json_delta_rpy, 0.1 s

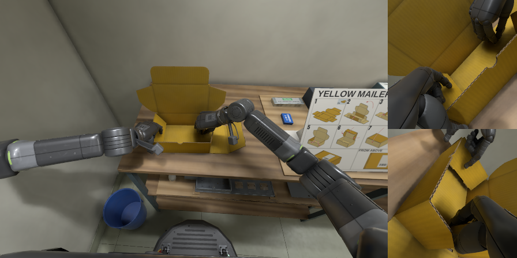R 503 -28 839, 27 6 -96, 5 100 7, 0, tips 16 41 124, 19 54 126, 5 51 124, -13 50 120, -27 52 109. L 424 160 874, 13 -2 -99, -95 27 -14, 49, tips 15 -3 124, 15 -92 125, 6 -43 77, -10 -40 68, -21 -39 59. Base. Head 2 50. Camera 71 0 1403, 62 2 -78, 3 -100 0

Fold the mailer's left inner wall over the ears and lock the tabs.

{"left": {"position": {"x": 0.6, "y": 1.6, "z": -0.2}, "rotation": {"roll": 0.2, "pitch": -0.1, "yaw": -3.3}, "grip": 0.54, "middle": {"middle_x": 0.3, "middle_y": 1.0, "middle_z": -4.0}}}
